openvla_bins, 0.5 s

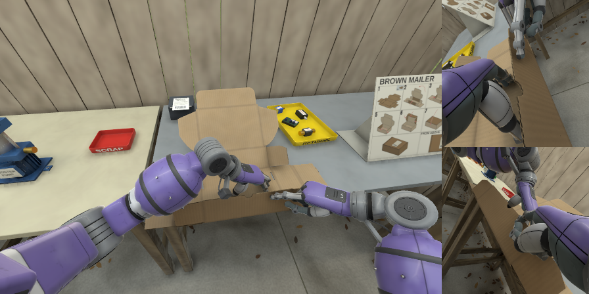R 200 170 489, -35 52 78, -78 -63 7, 0, tips 33 78 95, 29 112 120, 5 40 64, -10 38 58. L 86 149 550, 1 73 68, -95 23 -23, 96, tips 16 9 123, 21 -106 124, 4 -108 125, -13 -107 122. Base. Head 19 42. Camera 1274, 0 -74 -67

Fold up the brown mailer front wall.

166 138 127 123 127 116 0 128 128 128 128 126 129 128 128 128 128 128 128 128 128 128 128 128 128 226 127 128 128 128 128 128 128 129 128 128 128 128 128 128 128 128 128
